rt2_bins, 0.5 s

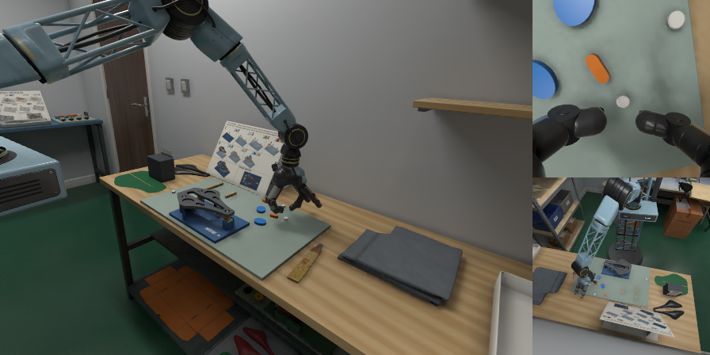R 753 -322 52, -1 0 -100, 88 -47 -1, 26, tips 0 -26 158, 30 120 161, 0 24 160, -30 125 157. Base. Camera -36 -726 514, 79 50 -36, 55 -84 4

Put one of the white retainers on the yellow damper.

0 129 127 117 128 128 130 211 128 128 128 128 125 130 128 128 128 128 128 128 128 128 128
